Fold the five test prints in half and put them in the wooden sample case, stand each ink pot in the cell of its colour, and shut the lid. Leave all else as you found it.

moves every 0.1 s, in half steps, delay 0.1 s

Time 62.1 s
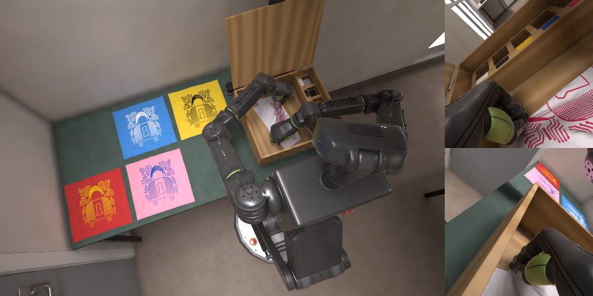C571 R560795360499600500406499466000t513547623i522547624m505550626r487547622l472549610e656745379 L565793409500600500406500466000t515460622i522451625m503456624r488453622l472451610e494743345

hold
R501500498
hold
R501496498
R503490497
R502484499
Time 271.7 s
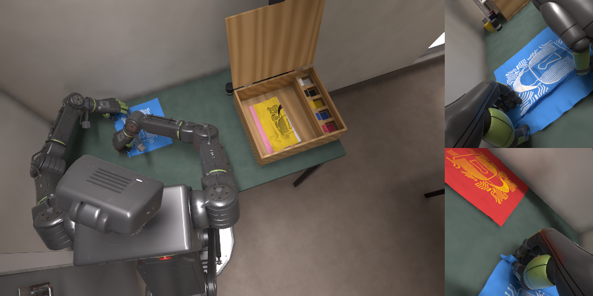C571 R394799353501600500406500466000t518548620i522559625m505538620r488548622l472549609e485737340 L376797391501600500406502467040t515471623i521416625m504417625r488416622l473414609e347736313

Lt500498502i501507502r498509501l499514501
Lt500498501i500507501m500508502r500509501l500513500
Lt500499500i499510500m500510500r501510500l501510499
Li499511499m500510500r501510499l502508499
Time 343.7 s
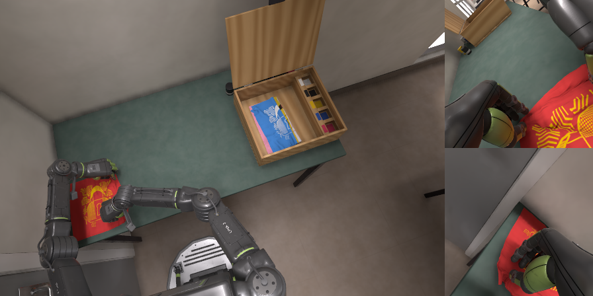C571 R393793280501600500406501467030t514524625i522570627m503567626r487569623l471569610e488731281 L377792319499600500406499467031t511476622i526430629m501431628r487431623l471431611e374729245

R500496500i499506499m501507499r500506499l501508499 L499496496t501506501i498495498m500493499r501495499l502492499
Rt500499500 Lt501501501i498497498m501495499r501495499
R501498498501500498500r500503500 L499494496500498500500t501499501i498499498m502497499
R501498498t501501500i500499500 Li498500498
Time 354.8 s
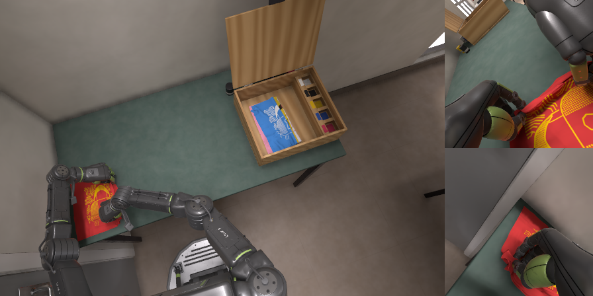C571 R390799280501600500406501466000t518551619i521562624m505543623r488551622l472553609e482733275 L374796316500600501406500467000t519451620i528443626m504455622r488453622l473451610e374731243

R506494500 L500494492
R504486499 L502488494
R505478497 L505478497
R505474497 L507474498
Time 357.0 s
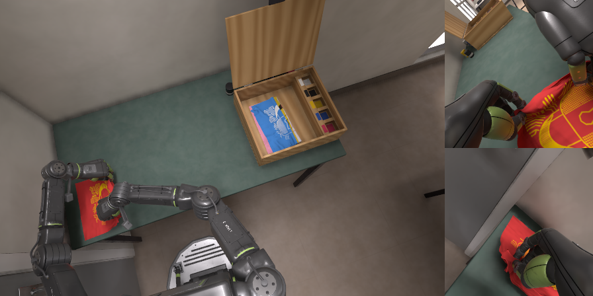C571 R394786282501600501406502467000t518551619i521563624m505543623r488551622l472553609e488729282 L378784317499600500406499467000t519451620i528443626m504455622r488453622l473451610e370730240

R535456509e532470533 L534456510
R537454509 L536454511500498500500
R535454509 L536454511
R534454510 L534452510
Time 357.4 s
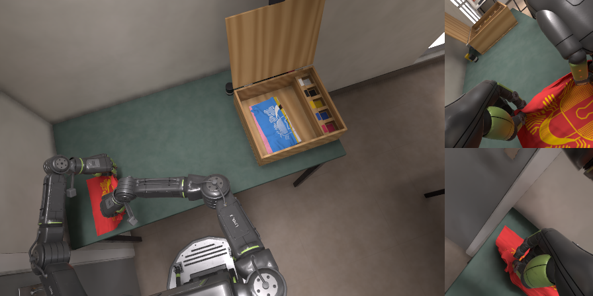C571 R401775284500600500406500467000t518551619i521563624m505543623r488551622l472553609e498722291 L386774320499600500406499466000t519451620i528443626m504455622r488453622l473451610e370727241

R534454510 L534452510
R534452510 L534452510
R533454508 L534450510
R531452507 L533450510
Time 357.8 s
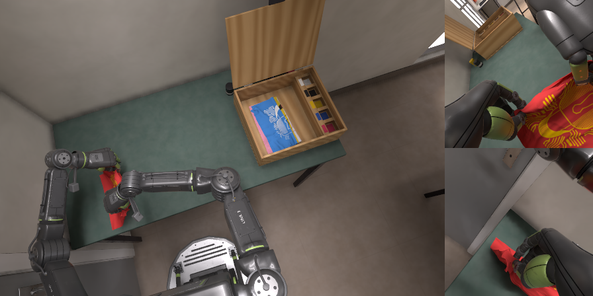C571 R408765287500600500406500467000t518551619i521563624m505543623r488551622l472553609e505717296 L393764323499600500406499466000t519451620i528443626m504455622r488453622l473451610e371724244

R531452507 L531450509
R529450509e523470515 L529448509
R527450506 L529448509e506472521
R527448508 L527446508
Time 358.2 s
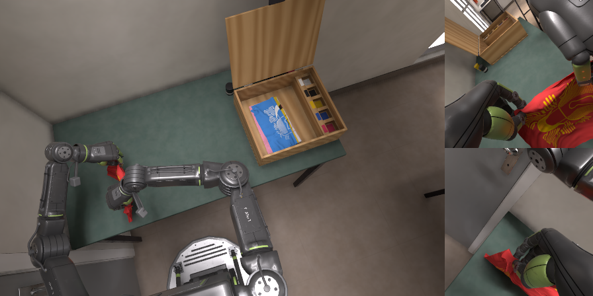C571 R413756289500600500406500467000t518551619i521563624m505543623r488551622l472553609e509713298 L398754325499600500406499466000t519451620i528443626m504455622r488453622l473451610e372722246

R525448508 L523446507
R522452504 L522452504
R518456503501502498500 L517456505
R514468502 L514466502
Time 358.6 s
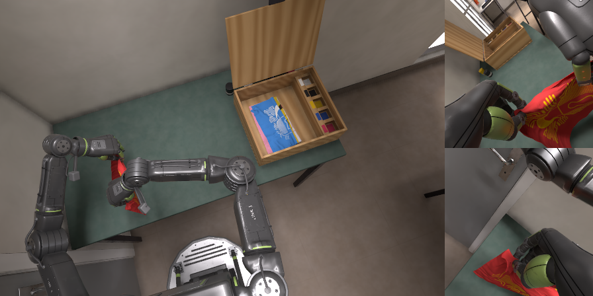C571 R418744290500600500406500467000t518551619i521563624m505543623r488551622l472553609e514706301 L403743326499600500406499466000t519451620i528443626m504455622r488453622l473451610e373715250

R510478501 L510476501
R506488500 L506488500
hold
hold
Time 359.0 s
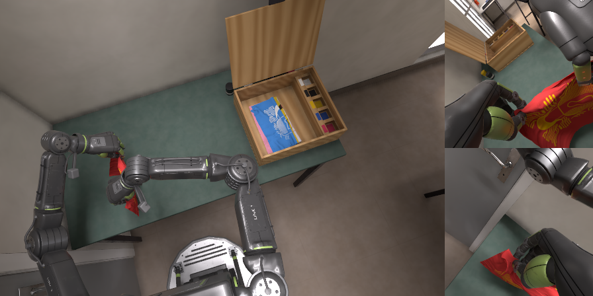C571 R419741291501600500406501467000t518551619i521563624m505543623r488551622l472553609e514705301 L404740327499600500406499466000t519451620i528443626m504455622r488453622l473451610e374714251

hold
hold
hold
L502498499
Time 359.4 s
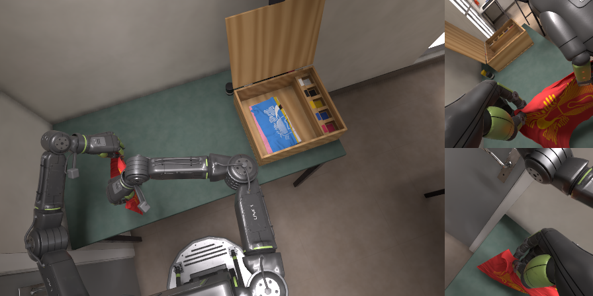C571 R419741291501600500406501467000t518551619i521563624m505543623r488551622l472553609e514705301 L404740327499600500406499466000t519451620i528443626m504455622r488453622l473451610e374714251

hold
L502498499
L502498499
hold
hold
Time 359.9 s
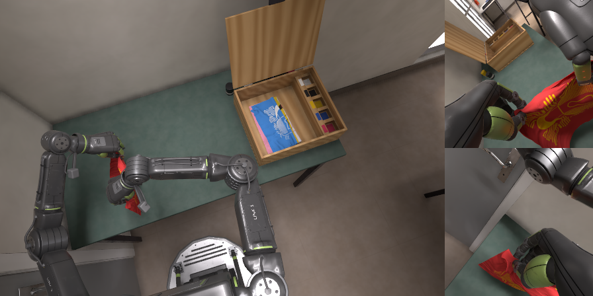C571 R419741291501600500406501467000t518551619i521563624m505543623r488551622l472553609e514705301 L404740327499600500406499466000t519451620i528443626m504455622r488453622l473451610e374714251

hold
R509494498 L507492498
R515488500500498500500 L513486500
R523480501500496500500 L521480500500498500500
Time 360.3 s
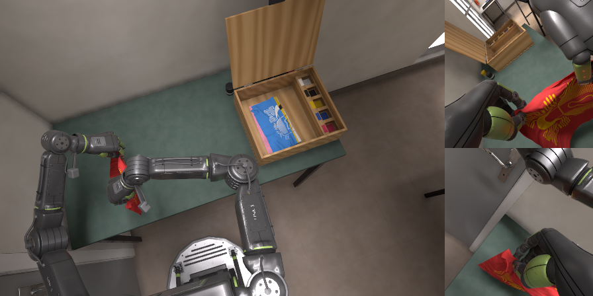C571 R420740291501600500406501467000t518551619i521563624m505543623r488551622l472553609e515705301 L405739327499600500406499466000t519451620i528443626m504455622r488453622l473451610e374713252

R529474502500496500500 L525476499500496500500
R532470504500496500500 L529470500500496500500
R536468505500496500500 L531466501500496500500
R539466503500494500500 L534466500500494500500
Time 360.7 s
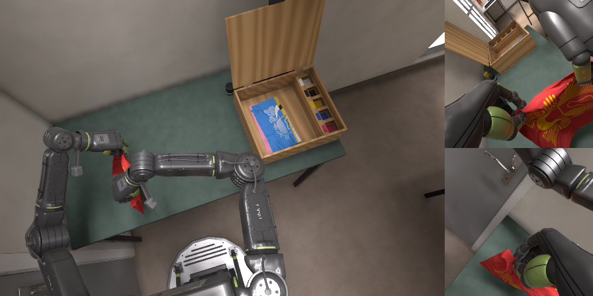C571 R427735292501600500407501463000t518551619i521563624m505543623r488551622l472553609e520702302 L411733328500600500407499463000t519451620i528443626m504455622r488453622l473451610e375712253

R539464503 L534466500
R539466503500496500500 L533466502500496500500
R538464505500494500500 L533464502500494500500
R538466505498494499500 L534464500
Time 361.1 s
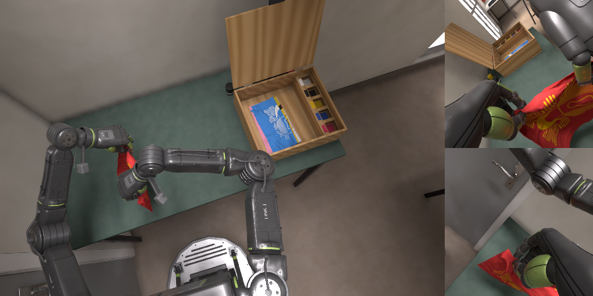C571 R435727293500600501408500460000t518551619i521563624m505543623r488551622l472553609e527700303 L417726328499600500409499460000t519451620i528443626m504455622r488453622l473451610e378709256

R537466503498496499500 L534466500500496500500
R537466503501496498500 L531466501500494500500
R536466505501494498500e523478501 L531466501m501504498
R536466505500494500500 L532466499502496501500e514478515
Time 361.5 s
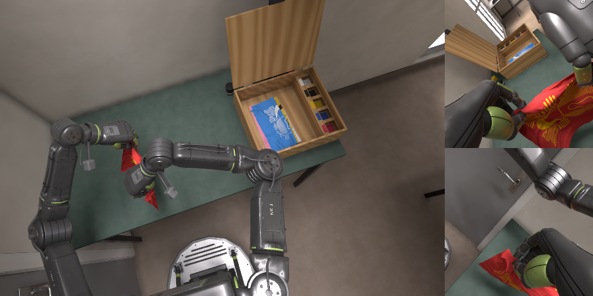C571 R443720294501600500410501456000t518551619i521563624m505543623r488551622l472553609e532696303 L424719329500600500410499457000t519450620i528444626m504455622r488453622l473451610e381705259

R536466505500496500500 L532466499500494500500e512476510
R532468504500496500500 L529468500
R529474502 L525476499501496498500
R521478500500498500500 L517480499t500480489
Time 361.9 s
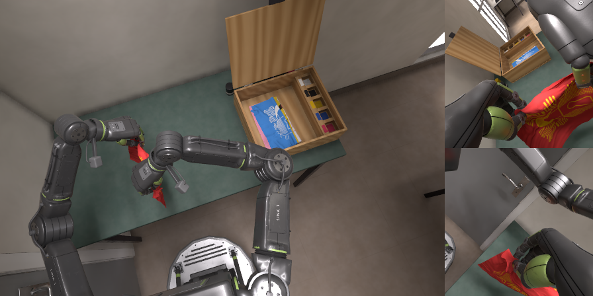C571 R449714295500600500411500454000t518551619i521563624m505543623r488551622l472553609e537694302 L430713329500600499411499454000t519450620i528444626m505455623r488453622l473451610e383702260

R515484500501498498500 L511484499
R507492498 L507490498
hold
R501498498
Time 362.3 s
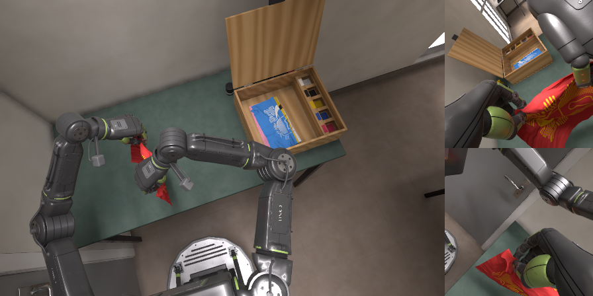C571 R452712296501600500412501453000t518551619i521563624m505543623r488551622l472553609e539692302 L432711329500600500412500453000t520450620i528443626m505454623r488453622l473451610e384700261

hold
hold
hold
hold
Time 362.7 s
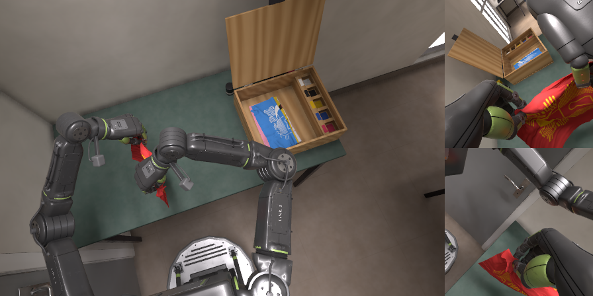C571 R452712296501600500412501453000t518551619i521563624m505543623r488551622l472553609e539692302 L432711329500600500412500453000t520450620i528443626m505454623r488453622l473451610e384700261

hold
hold
R499498498 L497498497
hold
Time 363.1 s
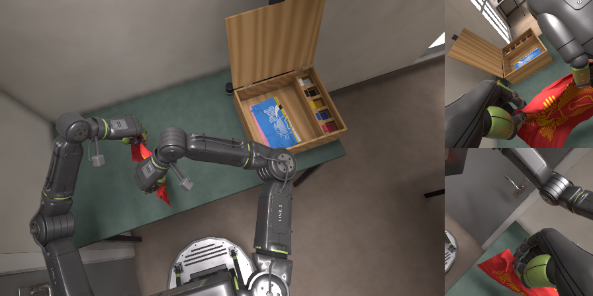C571 R452712296501600500412501453000t518551619i521563624m505543623r488551622l472553609e538692302 L432711329500600500412500453000t520450620i528443626m505454623r488453622l473451610e384700261

hold
hold
hold
hold
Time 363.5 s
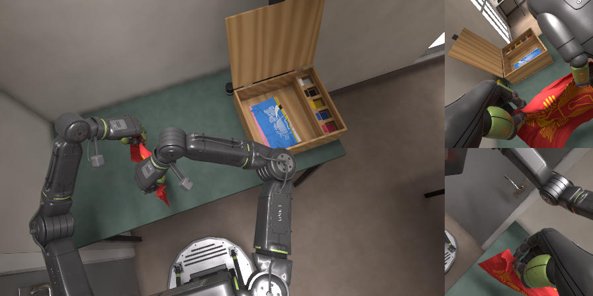C571 R452712296501600500412501453000t518551619i521563624m505543623r488551622l472553609e538692302 L432711329500600500412500453000t520450620i528443626m505454623r488453622l473451610e384700261

hold
hold
hold
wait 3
B502496499
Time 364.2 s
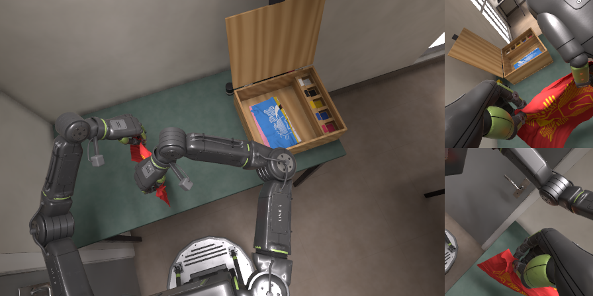C571 R452712296501600500412501453000t518551619i521563624m505543623r488551622l472553609e538692302 L432711329500600500412500453000t520450620i528443626m505454623r488453622l473451610e384700261

B504489498
R504500499499500502500 B506481497
L510500503499498502500 B509474495
B512468494
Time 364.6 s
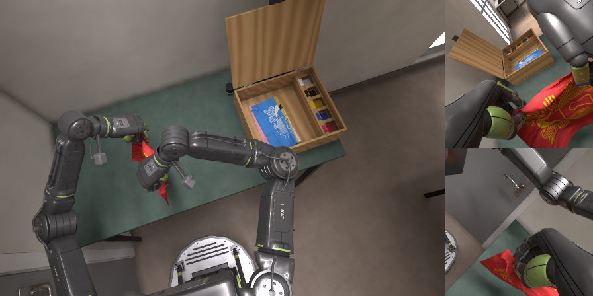C571 R455712298501600500412501453000t518551619i521563624m505543623r488551622l472553609e543693305 L435711332501600500411501454000t520450620i528443626m505454623r488453622l473451610e388700264

B514461493
R501498498 B515456492
B517451491
B519447490
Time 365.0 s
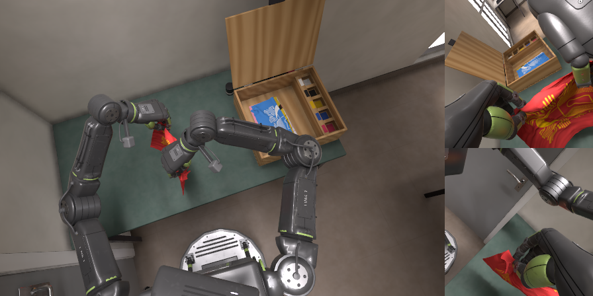C571 R472712309500600500411500455000t518551619i521563624m505543623r488551622l472553609e559693313 L453711343500600500411500455000t519450620i528443626m505454623r488453622l473451610e404700276

B520442490
B521439489
B522437488
B523436488
